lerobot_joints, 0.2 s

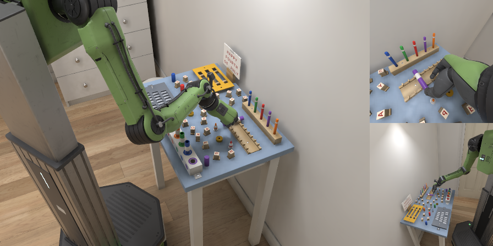R joints -16 31 100 -63 113, 402 -391 64, 45 23 -86, 6 -97 -22, 18, tips 15 24 125, 15 70 125, 6 43 74, -10 40 66. Torso joints 837. Base. Camera -436 -815 927, 58 44 -69, 57 -82 -4
{"j1.pos": -16.2, "j2.pos": 30.8, "j3.pos": 100.2, "j4.pos": -62.5, "j5.pos": 112.9, "grip.pos": 18, "thumb_x.pos": 15.1, "thumb_y.pos": 23.8, "thumb_z.pos": 124.5, "index_x.pos": 14.9, "index_y.pos": 69.6, "index_z.pos": 125.1, "middle_x.pos": 6.3, "middle_y.pos": 43.2, "middle_z.pos": 74.1, "ring_x.pos": -9.8, "ring_y.pos": 40.1, "ring_z.pos": 66.0, "t1.pos": 837.0, "forward.pos": 0.0, "left.pos": 0.0, "turn_left.pos": 0.0}

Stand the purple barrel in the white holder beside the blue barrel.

{"j1.pos": -1.0, "j2.pos": 26.3, "j3.pos": 90.9, "j4.pos": -81.2, "j5.pos": 108.1, "grip.pos": 19, "thumb_x.pos": 15.2, "thumb_y.pos": 23.0, "thumb_z.pos": 124.5, "index_x.pos": 14.7, "index_y.pos": 69.3, "index_z.pos": 125.0, "middle_x.pos": 6.3, "middle_y.pos": 43.4, "middle_z.pos": 73.5, "ring_x.pos": -9.8, "ring_y.pos": 40.2, "ring_z.pos": 66.1, "t1.pos": 837.0, "forward.pos": 0.0, "left.pos": 0.0, "turn_left.pos": 0.0}
